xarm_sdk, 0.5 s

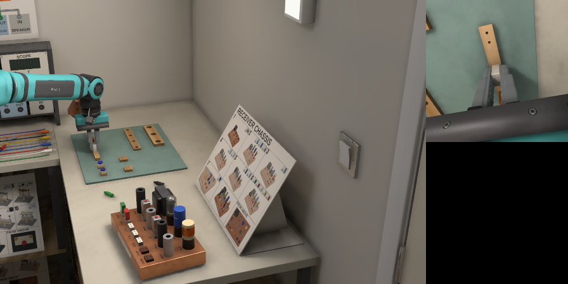R 634 -265 39, 0 0 -100, -42 91 0, 11. Base. Camera -1236 -869 948, 90 8 -42, 9 -100 0
arm.set_servo_cartesian([634.4, -264.7, 38.7, -179.7, 0.1, -155.1])
arm.set_gripper_position(86)
base.move(0.0, 0.0, 0.0)

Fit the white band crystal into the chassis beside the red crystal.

arm.set_servo_cartesian([630.2, -266.9, 58.4, -179.7, 0.1, -155.1])
arm.set_gripper_position(0)
